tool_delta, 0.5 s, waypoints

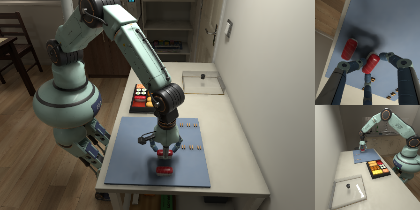R 28 585 456, -1 100 0, 4 0 100, 44, tips 0 -11 147, 35 20 147, -33 20 147. Base. Camera 641, 0 62 79, 100 0 0

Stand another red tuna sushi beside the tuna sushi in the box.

R512528471500500500485t500503499i496498499m504497499 B500500500
